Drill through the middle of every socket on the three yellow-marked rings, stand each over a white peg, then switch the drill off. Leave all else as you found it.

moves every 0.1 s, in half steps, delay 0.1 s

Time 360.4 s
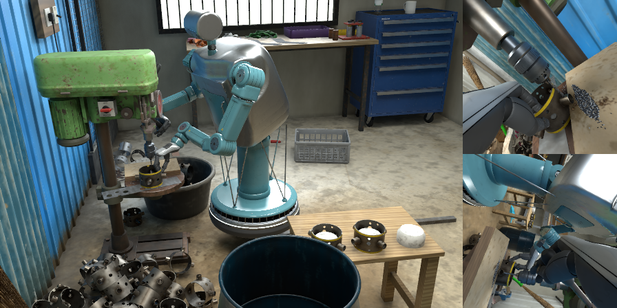C523 R397688771471543415586473457000t514555619i521545624m505537619e448649848 L406713714479595478572530562001t514463624i521450626m504445625e481671683

R496498507
hold
R498498507500498500500
R498498507 L500502500
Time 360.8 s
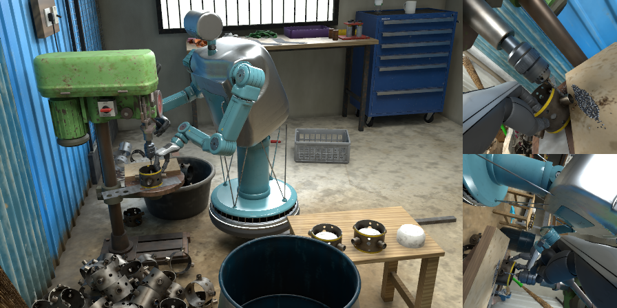C523 R396689771472543414587474458000t514555619i521545624m505537619e448649848 L406713714479595478572530562001t514463624i521450626m504445625e481671683

hold
R498498507
R498498507500498500500
R496498507
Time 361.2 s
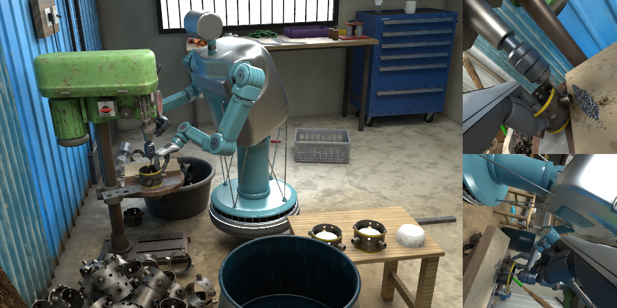C523 R396689771471543414587474458000t514555619i521545624m505537619e448649848 L406713714479595478572530562001t514463624i521450626m504445625e481671683

hold
hold
hold
hold
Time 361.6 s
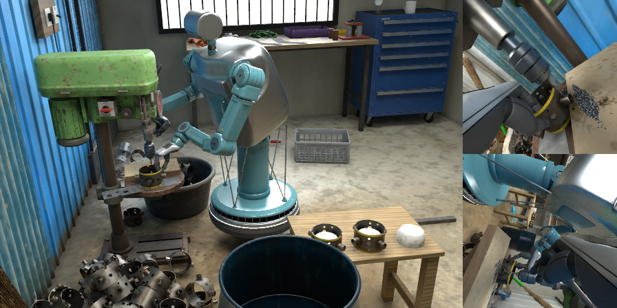C523 R396689771471543414587475458000t514555619i521545624m505537619e448650848 L406713714479595478572530562001t514463624i521450626m504445625e481671683

R469506507500496521500
R438514508500496542500
R419512508501498552500
R414504507502498554500
